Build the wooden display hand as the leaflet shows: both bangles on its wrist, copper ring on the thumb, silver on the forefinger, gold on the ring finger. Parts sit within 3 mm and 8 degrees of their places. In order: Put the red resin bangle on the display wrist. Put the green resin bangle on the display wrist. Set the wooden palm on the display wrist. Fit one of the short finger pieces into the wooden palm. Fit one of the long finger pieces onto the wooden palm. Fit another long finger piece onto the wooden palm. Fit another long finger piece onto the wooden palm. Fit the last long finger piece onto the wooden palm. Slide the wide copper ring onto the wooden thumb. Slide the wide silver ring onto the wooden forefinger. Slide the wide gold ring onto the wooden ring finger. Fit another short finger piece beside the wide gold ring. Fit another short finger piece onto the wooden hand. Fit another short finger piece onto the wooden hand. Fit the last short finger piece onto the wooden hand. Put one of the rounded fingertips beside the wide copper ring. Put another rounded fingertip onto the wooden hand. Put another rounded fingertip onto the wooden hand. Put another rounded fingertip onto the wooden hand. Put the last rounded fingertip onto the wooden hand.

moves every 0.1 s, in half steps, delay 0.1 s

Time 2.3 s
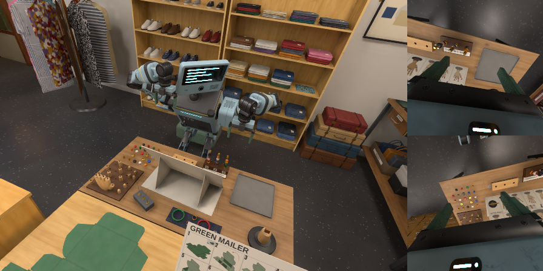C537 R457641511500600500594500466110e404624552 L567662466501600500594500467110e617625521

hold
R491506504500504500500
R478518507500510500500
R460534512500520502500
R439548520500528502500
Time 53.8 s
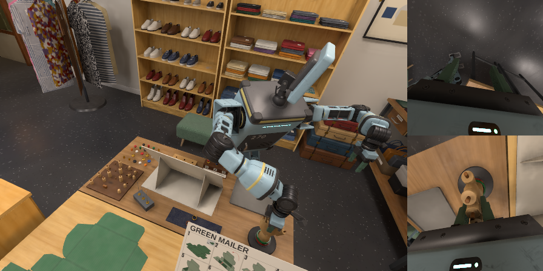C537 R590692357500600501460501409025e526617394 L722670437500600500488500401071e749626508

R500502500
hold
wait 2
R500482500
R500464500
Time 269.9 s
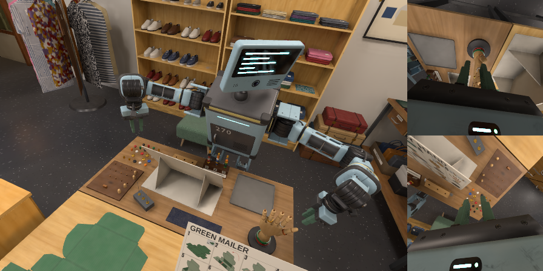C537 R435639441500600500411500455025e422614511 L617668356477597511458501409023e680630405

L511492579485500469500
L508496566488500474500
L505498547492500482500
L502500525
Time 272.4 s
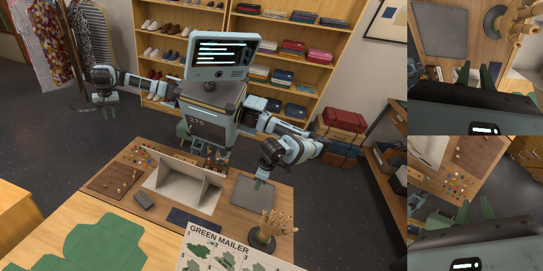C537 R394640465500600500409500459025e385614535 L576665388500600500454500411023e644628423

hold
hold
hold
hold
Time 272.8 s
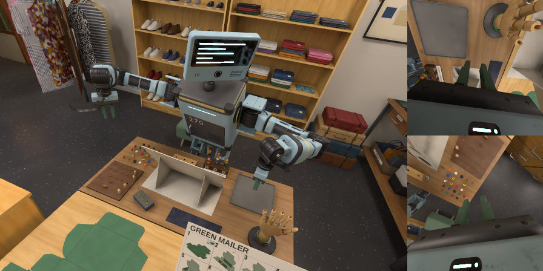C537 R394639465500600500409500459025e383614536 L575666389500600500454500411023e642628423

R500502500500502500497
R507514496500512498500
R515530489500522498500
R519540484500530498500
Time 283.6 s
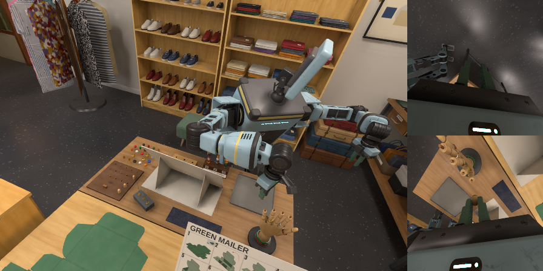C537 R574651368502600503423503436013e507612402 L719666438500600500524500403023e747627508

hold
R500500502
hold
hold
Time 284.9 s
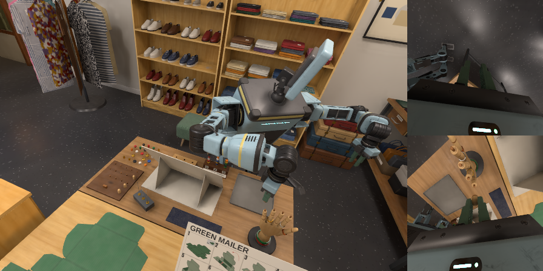C537 R577652365501600502440502420013e510612400 L719666438500600500524500403023e747627508

R503520495498476501500
R500522498498484500500
R500516500
R500506500500498500500
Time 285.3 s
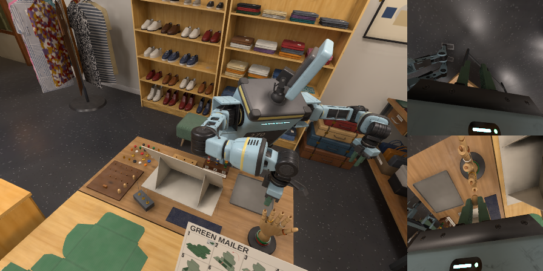C537 R578656363500600500455500411013e511614399 L719666438500600500524500403023e747627508

hold
hold
hold
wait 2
R500510500
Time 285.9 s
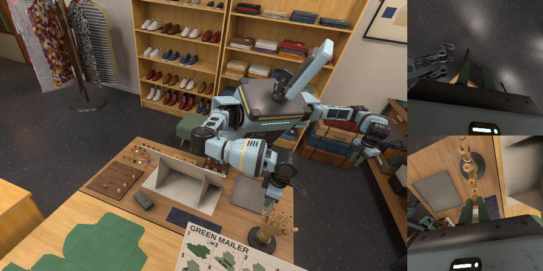C537 R578657363500600500456500410013e511615399 L719666438500600500524500403023e747627508

R500520500
R500526500
R502524499
R502522499
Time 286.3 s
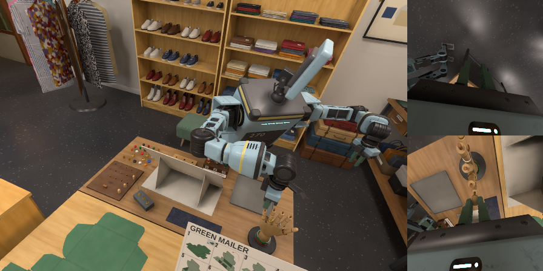C537 R578661363500600500456500410013e511616399 L719666438500600500524500403023e747627508

R504516499
R509512498501500502500
R512506495
R507504496
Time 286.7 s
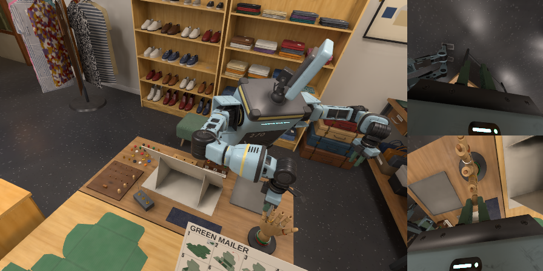C537 R580665363499600501456500410013e512618398 L719666438500600500524500403023e747627508

R500502500
R495502503499500498500
R493504502
R496506501499500498500
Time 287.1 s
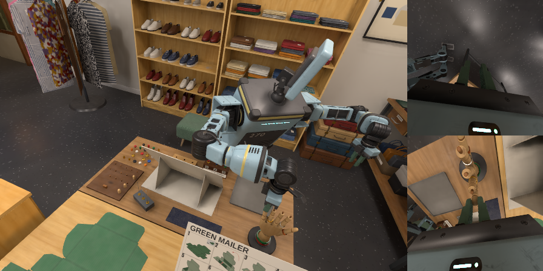C537 R580665363499600500456500410013e513618398 L719666438500600500524500403023e747627508

R498508501499500498500
hold
hold
hold
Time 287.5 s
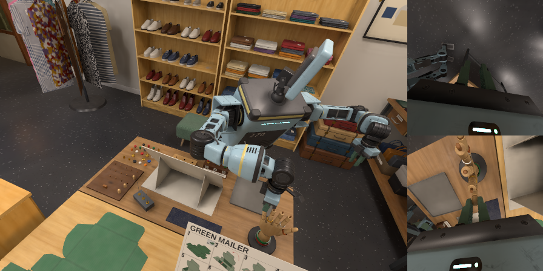C537 R579666363501600499456500410013e511619398 L719666438500600500524500403023e747627508

R500500500
hold
hold
hold
R500502500500500500510
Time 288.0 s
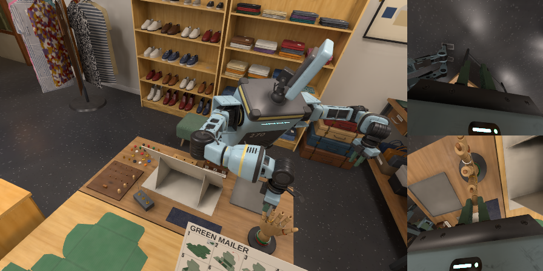C537 R579666363501600500456500410013e511619398 L719666438500600500524500403023e747627508

hold
hold
hold
hold
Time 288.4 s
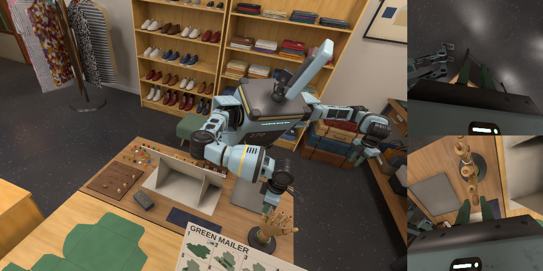C537 R579666363500600500456500410023e511619398 L719666438500600500524500403023e747627508

hold
R500484500
R500470500500502500500
R499466504500514500500
R496468507500526498500
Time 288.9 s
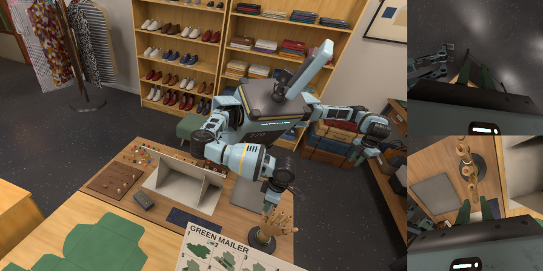C537 R579663363501600500455500410023e511617399 L719666438500600500524500403023e747627508

R495468511500532498500
R494470515502534499500
R494472517502536499500
R496474517502536499500
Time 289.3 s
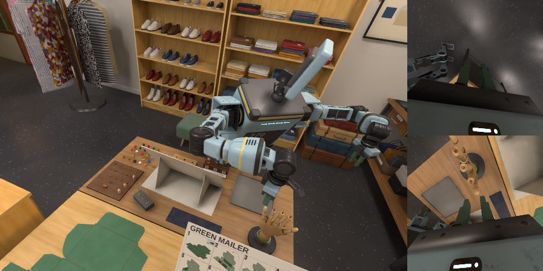C537 R578656365502600500437501423023e510615400 L719666438500600500524500403023e747627508

R495474519502534500500
R493474519502534500500
R493472519502534499500
R493474519502534499500
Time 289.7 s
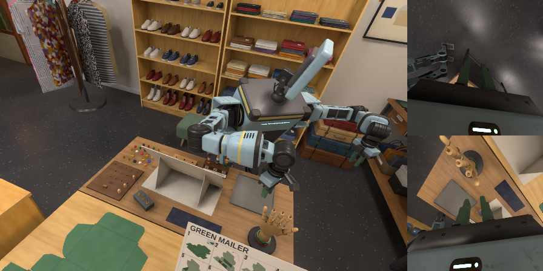C537 R577650370502600501419502442023e508612401 L719666438500600500524500403023e747627508

R493476519502534500500e489478512
R494478517502530500500e489484510
R497486512502518500500e492492506
hold
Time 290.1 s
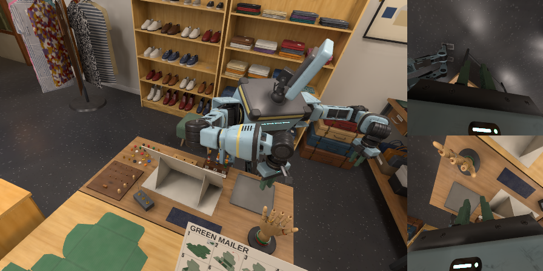C537 R575644374504600501407504464023e505609403 L719665438500600500524500403023e747627508

hold
hold
B500499499
B500496494
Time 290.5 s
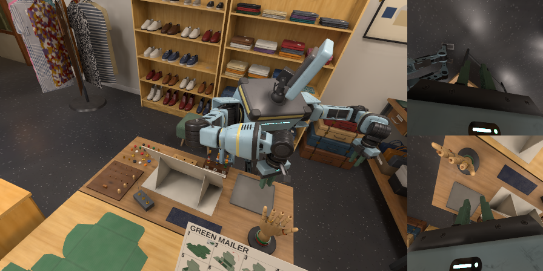C537 R575644374503600502406504467023e505608403 L719666438500600500524500403023e747627508

B499492488
B499488482
B498483476
B498479471
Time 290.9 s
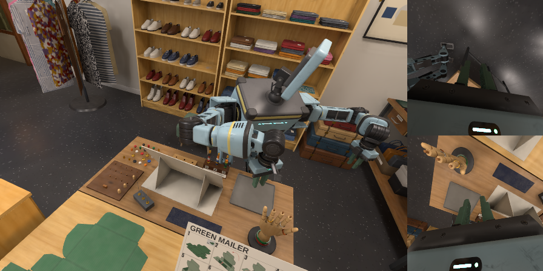C537 R566644375503600501405504470023e499608406 L713666432500600500519500402023e744627503

B498476466
B497473461
B496470456
B496468453
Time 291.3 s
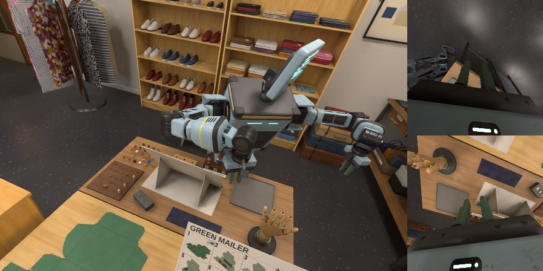C537 R541644377503600501402504481023e479608415 L693666419499600500509500400023e733627486

B496466450
B496464448
B496463446
B495463445
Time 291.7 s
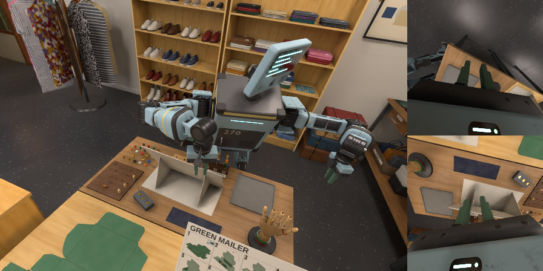C537 R507644386504600501400504496023e452608433 L663666404500600500493500400023e714627465

B495462445
B495462446
B496464448
B496465449
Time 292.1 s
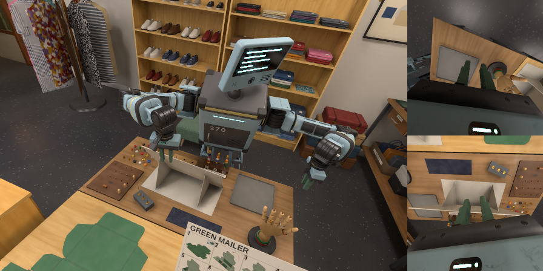C537 R472644402504600500401504513023e425608456 L629666393500600500477500403023e689627445

R502500499500500500500 B496467452
B496469455
B497472459
B498475463
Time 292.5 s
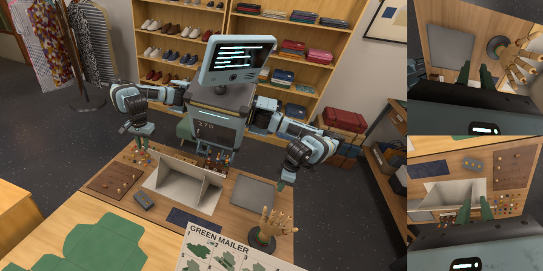C537 R444644419504600499404504527023e406608481 L598666388500600500463500407023e664627430

B498479469
B498482474
B499486479
B499490485
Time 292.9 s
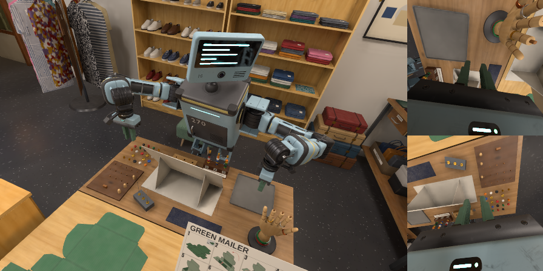C537 R428644432504600499407504536023e394608498 L579666387500600500455500411023e647627423

B499494492
hold
hold
hold
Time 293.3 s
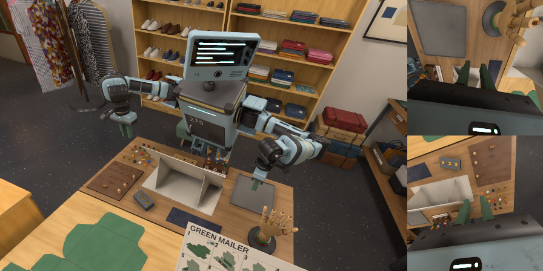C537 R424644436504600499407504537023e391608504 L574666388500600500453500412023e642627421

R500500500
hold
hold
hold
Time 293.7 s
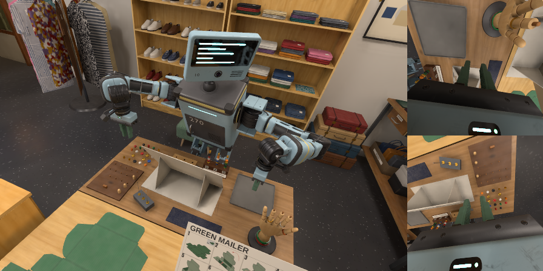C537 R424644435504600499407504537023e391608504 L574666388500600500453500412023e642627421

R491516502500512500500
R481532503500524498500
R479546503500532498500
R483550502500536498500
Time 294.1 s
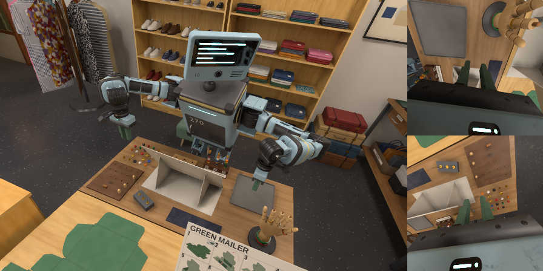C537 R422649436504600499412505548023e390610505 L574666388500600500453500412023e642627421

R489556503502536499500
R494556500502536499500
R498558500503538497500
R500558500501538496500
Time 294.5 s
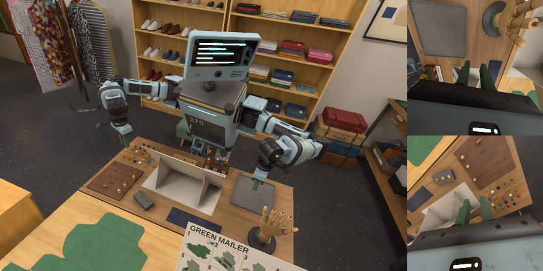C537 R420661436505600499429505570023e389615508 L574666388500600500453500412023e642627421

R502558500500536498500
R502556500502536499500e498514501
R504556501502538499500
R504556499502538499500
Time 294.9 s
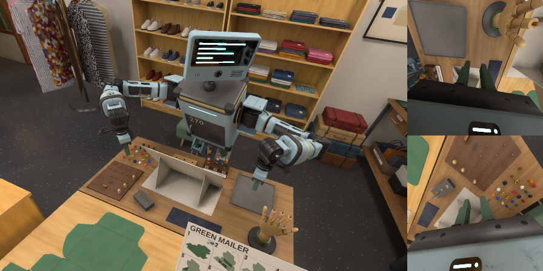C537 R420673436507600499452505588023e388620508 L574665388500600500453500412023e642627421

R504558499503536497500
R504558499503536497500
R506558500502536499500
R506556500502536499500
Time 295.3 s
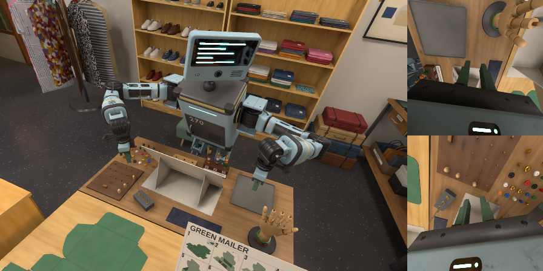C537 R421686436508600499478503598023e387625508 L574666388500600500453500412023e642627421

R506556500503536497500
R506558500503536497500
R506558500502536499500e502518492
R506556500502532499500
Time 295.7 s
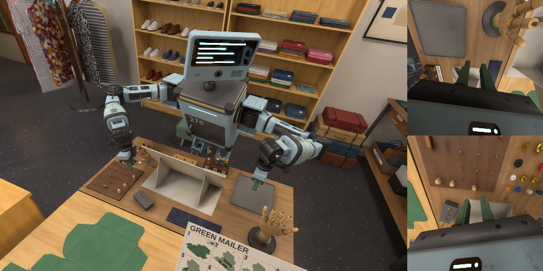C537 R422699436510599499506501600023e388630507 L574666388500600500453500412023e642627421

R506552500500518498500
R504548499
R502530500500500500500
hold
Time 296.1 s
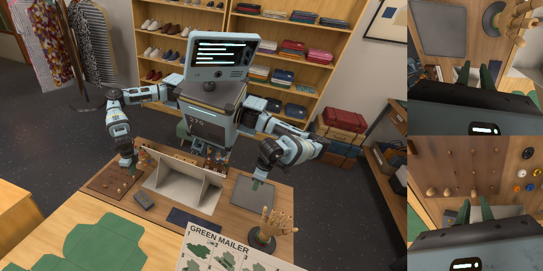C537 R423710436511599498517500598023e388635505 L574666388500600500453500412023e642628421

hold
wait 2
R500516498
R499530496
R501538496
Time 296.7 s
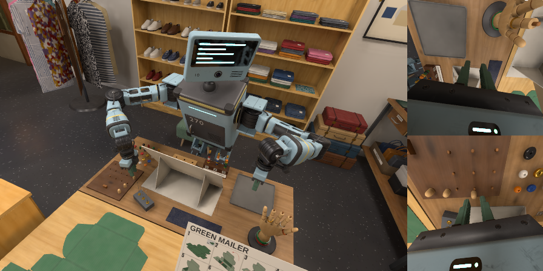C537 R423711435510599498517500598023e389636505 L574666388500600500453500412023e642628421

R500534498
R500520500
hold
hold
